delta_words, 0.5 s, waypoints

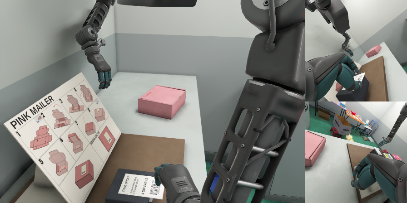R -213 363 1007, -5 100 5, 68 7 -73, 13, tips 15 33 124, 21 61 125, 4 62 125, -13 62 122. L 50 423 441, -17 81 56, 22 59 -78, 27, tips 15 -26 124, 21 -67 125, 4 -68 125, -12 -68 122. Base. Camera 1358, 1 40 92, 100 -1 0

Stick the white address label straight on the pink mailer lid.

R away 1 tipaway 0 open 1t500501501i500501501m500501500r500500500 L right 1 down 35 near 3 tipaway 12 ccw 4 tipleft 3 close 11t500495500i500503500m500502500r500502500 B500500500
